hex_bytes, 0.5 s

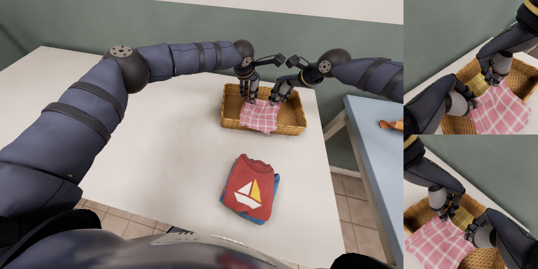R 280 452 461, -26 94 -21, -7 20 98, 0, tips 18 43 125, 22 56 127, 5 50 127, -13 47 122, -28 49 109. L 203 452 476, 17 94 -29, -43 -20 -88, 0, tips 16 -37 125, 22 -51 126, 4 -51 126, -12 -43 120, -27 -49 109. Base. Head 8 56. Camera 554, 0 83 56, 100 0 0

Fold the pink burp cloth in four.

77E97B86379F8097DEFFF80080080080080080080080080080080080080080080077E6808658677EE81BFF5800800800800800800800800800800800800800800800800800800800800
